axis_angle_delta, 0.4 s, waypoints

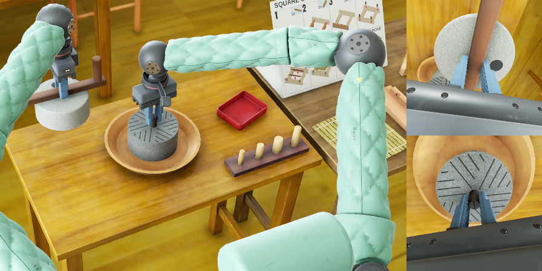R 817 -204 911, 0 1 -100, 0 100 1, 18. L 920 11 1028, 0 0 -100, 99 -12 0, 24. Camera -312 531 2189, 55 -45 -70, -57 -82 8

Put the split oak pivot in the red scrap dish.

right position: 0.2 0.1 2.7; rotation: 0.17 -0.60 0.78 0.1; gripper: 0.0
left position: 0.1 0.0 1.0; gripper: 0.0
